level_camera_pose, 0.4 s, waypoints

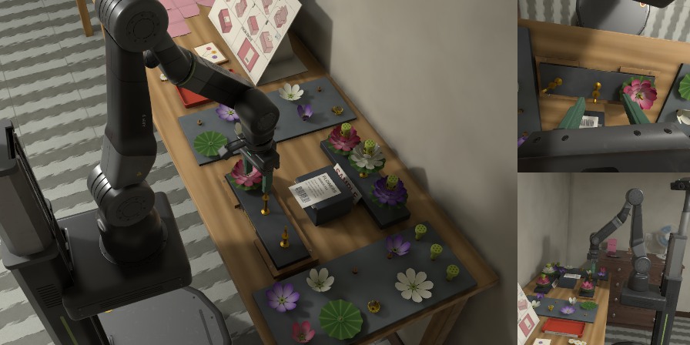R 2 1106 932, 0 100 1, -61 -1 80, 63. Base. Camera 2060, 0 76 65, 100 0 0
R500777483500600501439499580063 B500500500

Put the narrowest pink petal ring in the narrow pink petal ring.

R511780443500600500446500584063
